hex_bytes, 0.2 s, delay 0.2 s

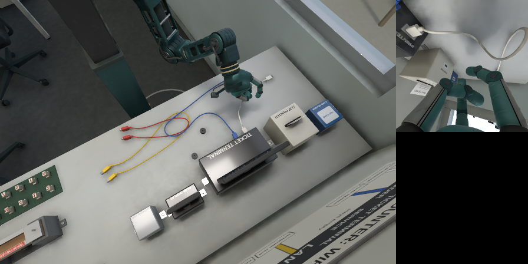R 169 701 414, 59 80 -7, 26 -10 96, 27, tips 0 29 107, 16 9 153, -15 9 152. Base. Camera 798, -4 93 37, 100 5 0

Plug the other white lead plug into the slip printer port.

80382E80078573797ED26800800800800800800800800800800800800
